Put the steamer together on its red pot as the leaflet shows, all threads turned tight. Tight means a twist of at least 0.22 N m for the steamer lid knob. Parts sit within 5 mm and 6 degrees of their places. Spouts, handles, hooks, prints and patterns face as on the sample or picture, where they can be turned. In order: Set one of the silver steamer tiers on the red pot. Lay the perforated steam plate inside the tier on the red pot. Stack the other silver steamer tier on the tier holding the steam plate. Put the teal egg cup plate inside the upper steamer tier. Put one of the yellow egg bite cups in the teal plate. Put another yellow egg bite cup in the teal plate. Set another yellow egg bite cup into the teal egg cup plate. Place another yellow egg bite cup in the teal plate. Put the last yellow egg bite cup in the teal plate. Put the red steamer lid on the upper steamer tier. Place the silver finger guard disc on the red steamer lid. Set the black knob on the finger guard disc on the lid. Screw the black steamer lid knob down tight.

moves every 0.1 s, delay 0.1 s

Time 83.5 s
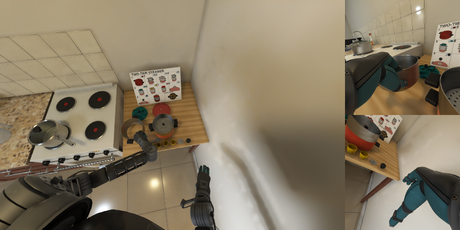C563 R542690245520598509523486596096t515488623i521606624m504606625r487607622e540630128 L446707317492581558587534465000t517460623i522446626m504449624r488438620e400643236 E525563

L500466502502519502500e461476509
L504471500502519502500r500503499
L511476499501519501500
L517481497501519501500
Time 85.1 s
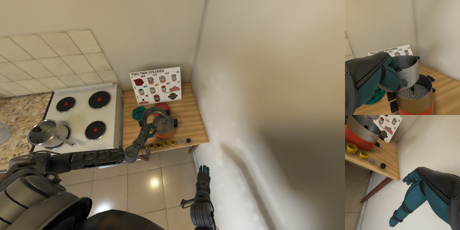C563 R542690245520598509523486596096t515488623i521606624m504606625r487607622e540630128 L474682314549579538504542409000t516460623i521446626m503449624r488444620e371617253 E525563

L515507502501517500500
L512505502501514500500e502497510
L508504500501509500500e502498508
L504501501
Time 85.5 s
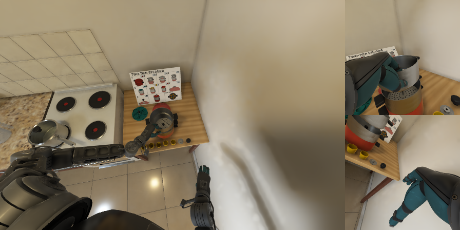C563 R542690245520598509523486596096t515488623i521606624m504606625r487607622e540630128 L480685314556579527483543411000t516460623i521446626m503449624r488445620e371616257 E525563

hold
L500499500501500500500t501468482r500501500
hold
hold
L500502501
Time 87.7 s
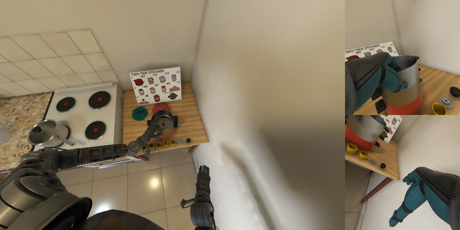C563 R542690245520598509523486596096t515488623i521606624m504606625r487607622e540630128 L481694315554580525482540410005t516464624i521442626m503446624r488443620e375620257 E525563

L500497500t499512500i500488499m501486501r500489501
L499495500500499500500t500506500i500496499r500493501
L497484501499498499500r500496501
L493474502498496499500i500501500
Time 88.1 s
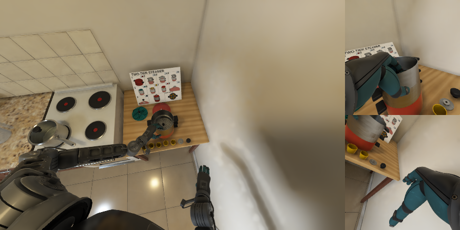C563 R542690245520598509523486596096t515488623i521606624m504606625r487607622e540630128 L480692315554580525483540410033t515477624i521429625m504430625r488430621e374620257 E525563

L485468507496493499500
L478469512494490498500e483469512
L470479519493488497500e485469512
L463490526492486497500e488472510
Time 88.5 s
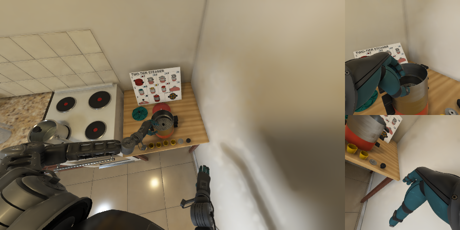C563 R542690245520598509523486596096t515488623i521606624m504606625r487607622e540630128 L475681317553581525492535407033t515477624i521430625m504430625r488430622e369610260 E525563

L459500530491484497500e491476509
L457504534491483497500
L458509535491484497500
L460513535492486497500
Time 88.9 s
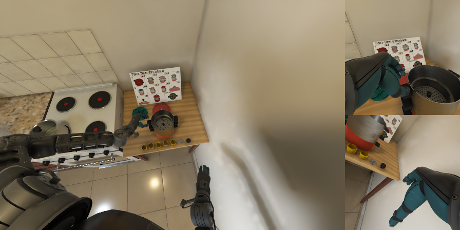C563 R542690245520598509523486596096t515488623i521606624m504606625r487607622e540630128 L456680331551581527517521404033t515477624i521430625m504430625r488430622e364600264 E525563

L465520536493487498500
L471526536494489499500
L476532536495491499500
L478536536496492499500
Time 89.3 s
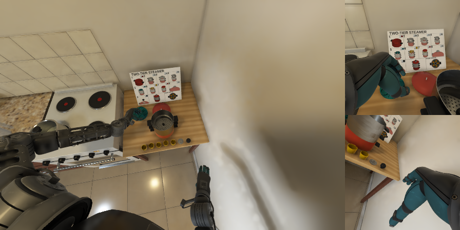C563 R542690245520598509523486596096t515488623i521606624m504606625r487607622e540630128 L442689346549582527534511406033t515477624i521430625m504430625r488430622e365601265 E525563

L479538535496492499500e520528506
L479538535496493499500e523526509
L479537536496493499500e526525511
L480535534496493499500e529524512
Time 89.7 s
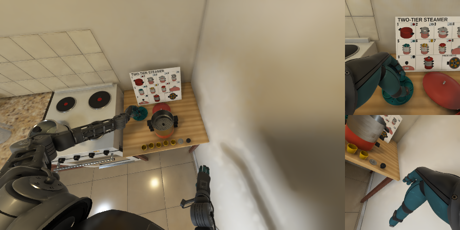C563 R542690245520598509523486596096t515488623i521606624m504606625r487607622e540630128 L433705361549583527543504410033t515477624i521430625m504430625r488430622e373612268 E525563

L483530529497493499500e527520513
L486523522498495500500e523514512
L492513512499497500500
L497504505
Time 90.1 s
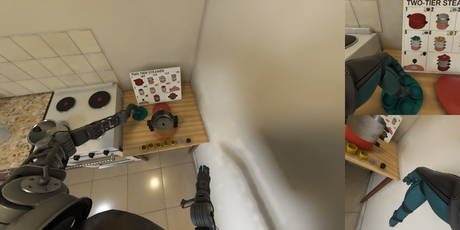C563 R542690245520598509523486596096t515488623i521606624m504606625r487607622e540630128 L427716372548583528550500414033t515477624i521430625m504430625r488430622e384620273 E525563

hold
hold
L500502500r500501500
L500506499t500493499i500504499m500502499
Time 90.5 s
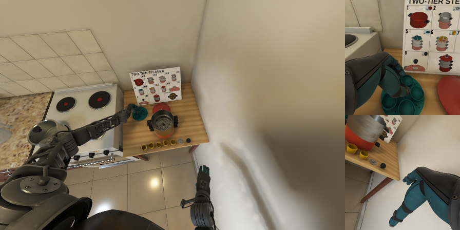C563 R542690245520598509523486596096t515488623i521606624m504606625r487607622e540630128 L426717373548583528551500414033t515477624i521430625m504430625r488430622e386621273 E525563

L500511499t500498500i500502500m500502500
L500514499t500490498i500505499m500503499
L499514500t500502501i500498501m500499501
L500512500t500493499i500504500m500502500
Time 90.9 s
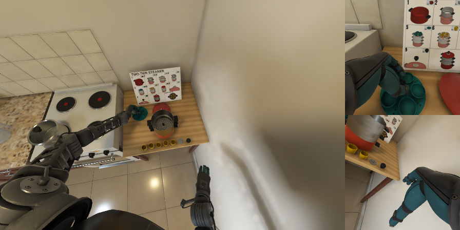C563 R542690245520598509523486596096t515488623i521606624m504606625r487607622e540630128 L426721372548583528551500414023t515471623i521434625m504432625r488430622e389624273 E525563

L500507500t500504501i500498500m500499500
Li500499500
Lm500499500
hold
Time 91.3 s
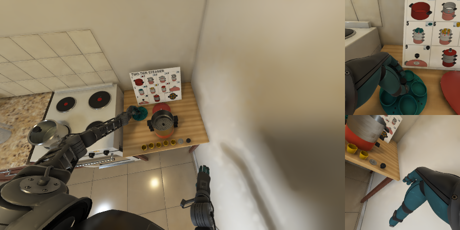C563 R542690245520598509523486596096t515488623i521606624m504606625r487607622e540630128 L426724372547583528551500414027t515473624i521432625m504431625r488430622e392627272 E525563

Lt500496500i500504500m500504500r500505500
hold
Li500504500m500505500r500505500
Lt500497500i500504500m500504500r500505500
Lt500497500i500504500m500504500r500505500
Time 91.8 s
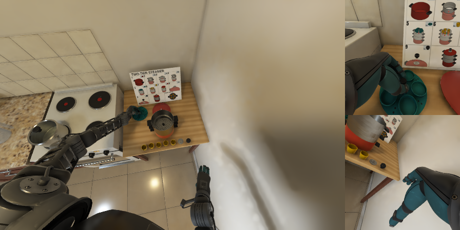C563 R542690245520598509523486596096t515488623i521606624m504606625r487607622e540630128 L426724372547583528551500414020t515470624i521436625m504435625r488435622e392627272 E525563

Li500505500m500505500r500505500
Lt499497500i500505500m500504500r500505500
Lt499501500i500505500m501500500r500505500
Lt500496499i500502499m500501499
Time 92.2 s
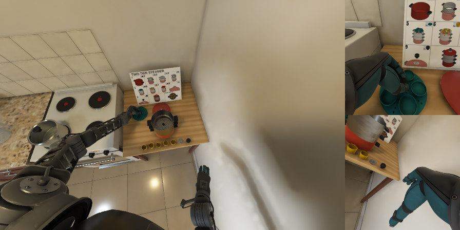C563 R542690245520598509523486596096t515488623i521606624m504606625r487607622e540630128 L426724372547583528551500414013t515469624i521441626m504440625r488442622e392627272 E525563

Lt501487496i500505498m500503499
L500501500t502483495i500506497m500504498
Lt501488497m500504499
L500500500t501487496i499507497m500505498
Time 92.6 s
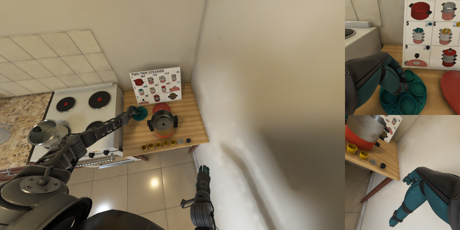C563 R542690245520598509523486596096t515488623i521606624m504606625r487607622e540630128 L426724372547583528551500414011t515467624i521441625m504440625r488445622e392627272 E525563

L501496500
L502491499
L505481497
L509472493
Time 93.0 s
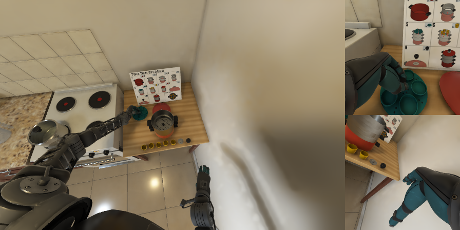C563 R542690245520598509523486596096t515488623i521606624m504606625r487607622e540630128 L427722372547583528551500414011t515466624i521441625m503440625r488445622e390626272 E525563

L514462489i500508497m501505498e472473501
L518456486t501485495i500509497m501506498
L520452485t502483493i499510496
L521452484t502482493i499511496m500507497
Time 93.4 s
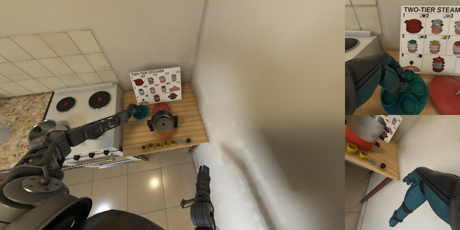C563 R542690245520598509523486596096t515488623i521606624m504606625r487607622e540630128 L432708368547583528551500414010t515466624i521441625m504440625r488445622e380616272 E525563

L522451485t502481493i499512496m500508497r500501500
L522452485t501482494e485472505
L522453485
L522454484
